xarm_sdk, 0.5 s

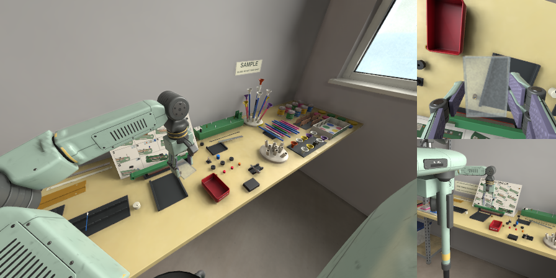R 599 -148 156, 0 0 -100, -25 97 0, 59. Base. Camera 231 -44 557, 69 -41 -59, -51 -86 0
arm.set_servo_cartesian([598.9, -147.6, 155.8, -179.7, 0.2, -165.5])
arm.set_gripper_position(414)
base.move(0.0, 0.0, 0.0)

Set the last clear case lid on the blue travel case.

arm.set_servo_cartesian([571.8, -19.4, 155.1, -180.1, -0.2, -169.5])
arm.set_gripper_position(381)
